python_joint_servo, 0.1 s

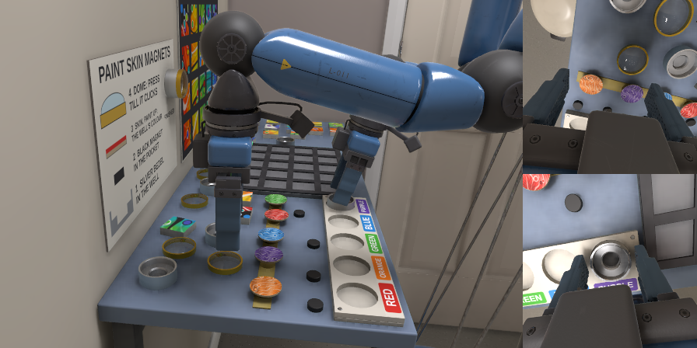R joints -37 -5 107 -10 -92 42, 396 -24 37, 25 -2 -97, -10 -99 0, 58. L joints 0 26 77 0 -104 0, 592 219 93, 0 0 -100, 0 -100 0, 94. Torso joints 745. Base. Camera 568 732 362, -3 -93 -36, -100 1 4
right.servo_j([-0.647, -0.079, 1.874, -0.170, -1.608, 0.727])
right.gripper.move(0.058)
left.servo_j([0.006, 0.463, 1.352, 0.000, -1.815, -0.006])
left.gripper.move(0.094)
torso.move(0.745)
base.move(0.000, 0.000, 0.000)

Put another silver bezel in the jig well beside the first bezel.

right.servo_j([-0.595, -0.085, 1.985, -0.161, -1.703, 0.660])
right.gripper.move(0.063)
